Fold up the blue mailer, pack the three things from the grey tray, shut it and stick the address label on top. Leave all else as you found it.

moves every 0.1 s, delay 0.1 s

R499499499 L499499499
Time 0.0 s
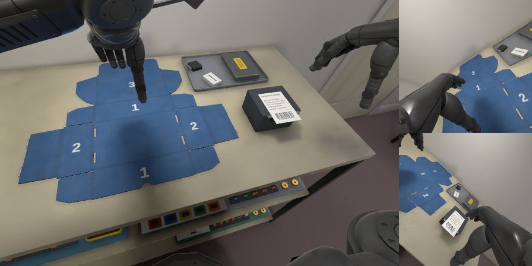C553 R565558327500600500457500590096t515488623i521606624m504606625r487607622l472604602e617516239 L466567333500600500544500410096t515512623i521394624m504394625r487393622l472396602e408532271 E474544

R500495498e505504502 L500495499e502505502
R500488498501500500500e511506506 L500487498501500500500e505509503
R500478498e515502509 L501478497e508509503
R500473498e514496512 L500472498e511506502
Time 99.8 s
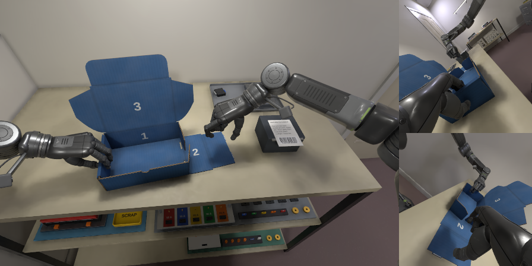C547 R512614351482598496404482477042t515504624i515580610m506544574r490540566l479539559e596570307 L427623331537592512410538478004t513461622i524442625m506441625r489453560l478458550e369584249 E487542

R490496493t501513488i500497499
R490497493t501516499i502489497m500500498r500500498l500500498
R491497493500500501500t499498500i500501500m501500500r500499500l500499500
R491496493t499499498i500499499m501500500r500499500l500500501
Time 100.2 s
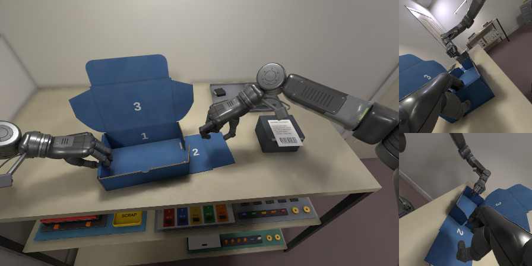C547 R508612347481598495405481476023t516520615i517572607m506544573r490540565l479539559e596570307 L427623331537592512410538478004t513461622i524442625m506441625r489453560l478458550e369584249 E487542

R491496493t500496492i499506501m500500501r500500501l500500501
R490496493
R490497493500500501500
R491497493
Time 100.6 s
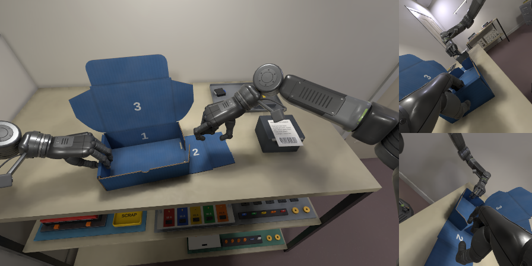C547 R504611344481598496405480476029t516516608i516577607m506544574r490540566l479539560e595570308 L427623331537592512410538478004t513461622i524442625m506441625r489453560l478458550e369584249 E487542

R492507496e498501501
R494522500e495506502
R495533503e494513501
R497535503e494516500
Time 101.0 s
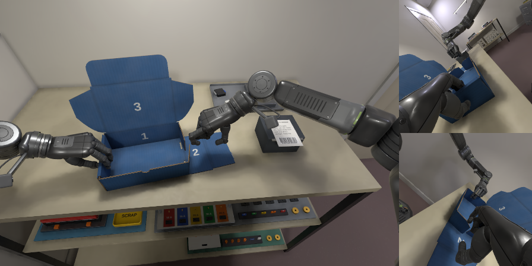C547 R501618343480598495405479476029t516516607i516577608m506544574r490540566l479539560e594573308 L427623331537592512410538478004t513461622i524442625m506441625r489453560l478458550e369584249 E487542

R494527503e492512502
R489515502e490507504
R482505501e487504507
R477501500e485502509
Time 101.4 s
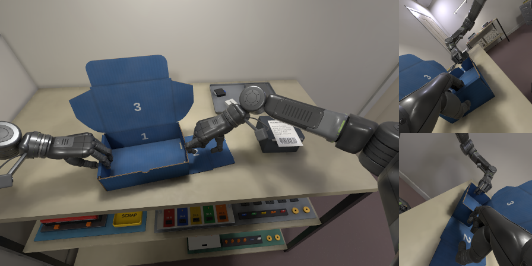C547 R497625344480598495405479476029t516516607i516577608m506544574r490540566l479539560e590577310 L427624331537592512410538478004t513461622i524442625m506441625r489453560l478458550e369584249 E487542

R474500497e484501509
R474499493e485501508
R477500487e490501505
R481501482e494501503
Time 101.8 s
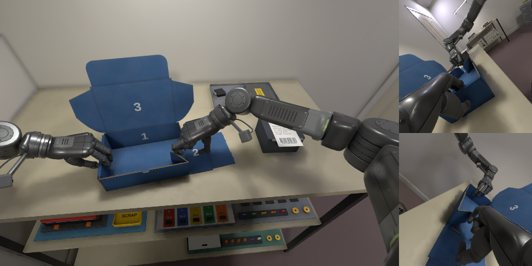C547 R488625342480598495405480476029t516516607i516577608m506544574r490540566l479539560e585577312 L427623331537592512410538478004t513461622i524442625m506441625r489453560l478458550e369584249 E487542

R486501480e498500501
R491501481e501500500
R495501485e502500499 Le502501503
R498500489i500501500e502500499
